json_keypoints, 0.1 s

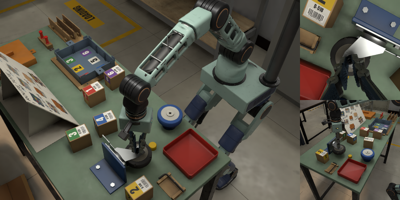R 606 92 113, 1 2 -100, 68 -73 -1, 11. Base. Camera 943 583 1025, -41 -52 -75, -79 61 1
{"arm": {"points": [604.8, 90.1, 232.9, 595.5, 103.7, 113.0, 616.7, 80.9, 112.8]}, "base": [0.0, 0.0, 0.000]}

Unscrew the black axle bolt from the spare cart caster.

{"arm": {"points": [604.8, 90.1, 232.8, 597.2, 96.5, 112.8, 615.3, 87.8, 112.8]}, "base": [-0.1, 0.1, 0.000]}
